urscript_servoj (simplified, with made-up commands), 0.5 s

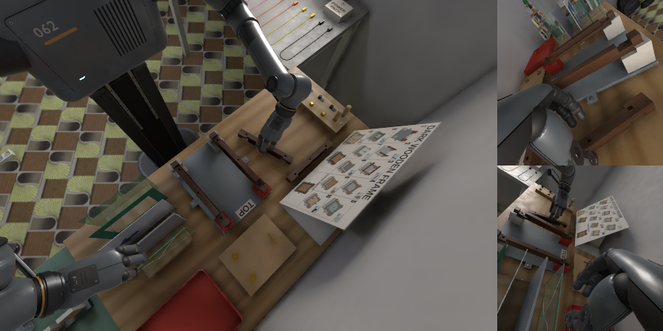R joints 3 66 0 126 93 -75 -35, 455 -258 245, 0 1 -100, 34 94 1, 31, tips 17 23 123, 26 70 125, 6 70 124, -13 40 67. L joints -13 41 -8 117 67 -72 -58, 396 255 45, 0 1 -100, -29 96 0, 47, tips 17 -15 124, 26 -78 125, 6 -78 124, -13 -40 67. Torso joints 758. Base. Camera 604 -61 805, -23 26 -94, 67 74 4
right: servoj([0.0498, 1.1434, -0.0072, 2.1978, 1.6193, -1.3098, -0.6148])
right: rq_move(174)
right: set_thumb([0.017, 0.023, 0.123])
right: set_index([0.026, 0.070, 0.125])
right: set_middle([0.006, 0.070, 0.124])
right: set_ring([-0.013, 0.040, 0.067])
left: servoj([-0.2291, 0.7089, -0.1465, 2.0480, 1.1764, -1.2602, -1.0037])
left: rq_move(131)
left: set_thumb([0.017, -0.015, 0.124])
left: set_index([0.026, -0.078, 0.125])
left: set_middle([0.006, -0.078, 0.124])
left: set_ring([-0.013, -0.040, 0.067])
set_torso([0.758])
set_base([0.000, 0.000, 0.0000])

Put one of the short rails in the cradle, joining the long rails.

right: rq_move(175)
right: set_thumb([0.017, 0.024, 0.124])
right: set_index([0.026, 0.071, 0.125])
right: set_middle([0.006, 0.071, 0.124])
right: set_ring([-0.013, 0.040, 0.068])
left: servoj([-0.2160, 0.6901, -0.1762, 1.9771, 1.1726, -1.2257, -1.0507])
left: rq_move(175)
left: set_thumb([0.016, -0.023, 0.123])
left: set_index([0.026, -0.069, 0.125])
left: set_middle([0.006, -0.069, 0.124])
left: set_ring([-0.013, -0.040, 0.066])
